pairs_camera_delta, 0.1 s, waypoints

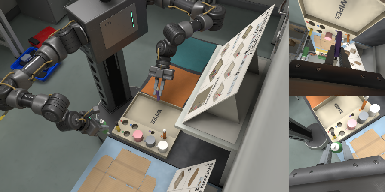R -180 127 1261, 51 15 85, 65 58 -49, 29. L 63 -14 1346, -17 97 18, 94 22 -26, 15. Base. Camera 1253, -8 -60 -80

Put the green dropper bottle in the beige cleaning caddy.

R: position x=+3 y=-2 z=+1 rotation rx=-0.4 ry=+0.2 rz=+0.0 grip=-3 | L: position x=+3 y=-2 z=+1 rotation rx=-0.2 ry=+0.0 rz=+0.2 grip=-5 | base forward=+0 left=+0 turn_left=-1.4
